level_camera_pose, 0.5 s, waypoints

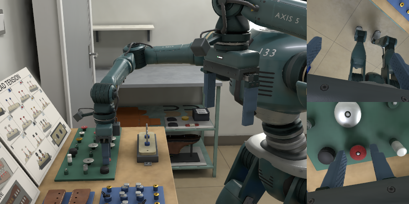R -151 485 983, 0 100 0, -4 0 100, 38. L 144 217 646, 0 100 0, -44 0 90, 110. Base. Camera 518, 0 30 96, 100 1 0
R462621496500600500496500600038 L536554412500600500456500590110 B500500500

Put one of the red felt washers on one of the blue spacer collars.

R462621496500600500496500600019
